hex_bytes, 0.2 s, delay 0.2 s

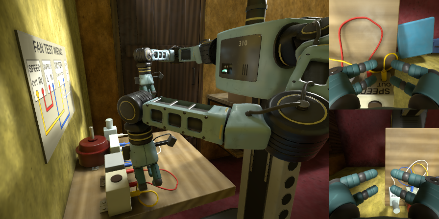R -87 202 887, 7 100 1, 33 -1 -94, 22, tips 19 -19 109, 19 19 109, -19 20 109, -19 -19 109. L -55 326 411, 6 100 2, 31 0 -95, 22, tips 19 19 109, 19 -19 109, -19 -23 110, -19 19 109. Base. Camera 376, -1 27 96, 100 2 0

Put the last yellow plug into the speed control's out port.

8048057FD800800800CC880080080080080080080080080080080080091F9AF7268078047E4CC7800800800800800800800800800800800800800800800
